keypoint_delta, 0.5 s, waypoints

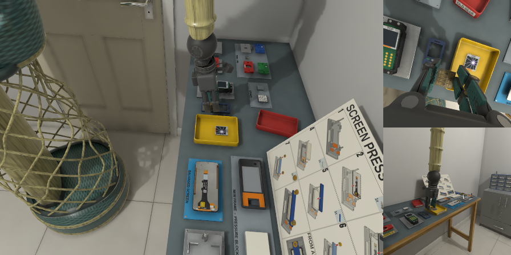R 88 608 624, 21 98 -3, -8 -1 -100, 40. Base. Camera 680, 2 77 64, 100 -3 0

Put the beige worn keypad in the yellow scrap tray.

R494512433500499496500499505 B500500500
